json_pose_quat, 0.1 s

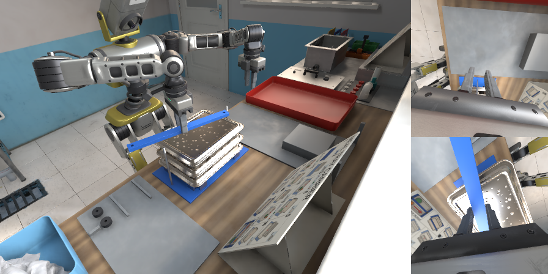R 470 -95 1036, 0 0 -100, -96 29 0, 27. L 448 323 1024, 0 0 -100, 99 -14 0, 24. Base. Camera 962 -453 1448, -58 54 -61, 72 69 -7
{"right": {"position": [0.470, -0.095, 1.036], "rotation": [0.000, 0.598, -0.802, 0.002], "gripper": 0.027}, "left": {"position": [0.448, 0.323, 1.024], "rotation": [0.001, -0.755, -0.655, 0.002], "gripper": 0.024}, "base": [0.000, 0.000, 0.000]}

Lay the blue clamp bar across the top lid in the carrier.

{"right": {"position": [0.462, -0.052, 1.035], "rotation": [0.000, 0.659, -0.752, 0.002], "gripper": 0.000}}
